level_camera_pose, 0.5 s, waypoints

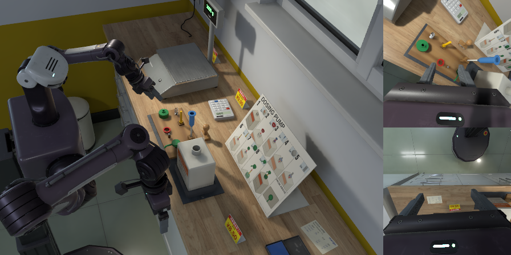R -73 960 638, 0 100 0, -41 0 91, 110. L -126 1133 1344, 56 83 6, 66 -40 -64, 52. Base. Camera 2248, 2 70 71, 100 -3 0
R482740410500600500459500591110 L469783586556583506566460436052 B500500500

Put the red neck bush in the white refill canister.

R482740409500600500459500591110 L474803576544586527578479442052
